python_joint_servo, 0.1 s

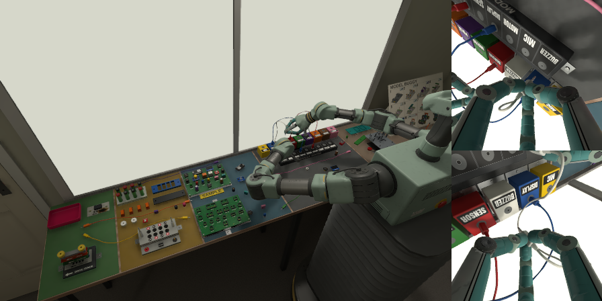R joints 73 10 -76 70 78 -62 30, 678 82 145, 46 49 -74, 51 54 67, 4, tips 0 -7 144, 11 4 145, -11 4 145. L joints 56 47 -71 107 61 -57 45, 590 156 92, 58 -40 -71, -59 40 -71, 3, tips 0 6 142, 11 -4 145, -10 -4 145. Torso joints 428. Base. Camera -338 821 1099, 70 -25 -67, -35 -94 -2
right.servo_j([1.268, 0.179, -1.327, 1.230, 1.354, -1.074, 0.525])
right.gripper.move(0.004)
right.move_thumb(0.000, -0.007, 0.144)
right.move_index(0.011, 0.004, 0.145)
right.move_middle(-0.011, 0.004, 0.145)
left.servo_j([0.982, 0.819, -1.242, 1.870, 1.066, -1.002, 0.791])
left.gripper.move(0.003)
left.move_thumb(0.000, 0.006, 0.142)
left.move_index(0.011, -0.004, 0.145)
left.move_middle(-0.010, -0.004, 0.145)
torso.move(0.428)
base.move(0.000, 0.000, 0.000)

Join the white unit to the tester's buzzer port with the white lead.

right.servo_j([1.190, 0.141, -1.318, 1.133, 1.263, -0.936, 0.432])
right.move_thumb(0.000, -0.008, 0.144)
right.move_index(-0.011, 0.000, 0.132)
right.move_middle(0.011, 0.002, 0.133)
left.servo_j([0.958, 0.798, -1.244, 1.830, 1.036, -0.970, 0.770])
left.gripper.move(0.000)
left.move_thumb(0.000, 0.004, 0.142)
left.move_index(-0.008, 0.000, 0.134)
left.move_middle(0.009, -0.001, 0.134)
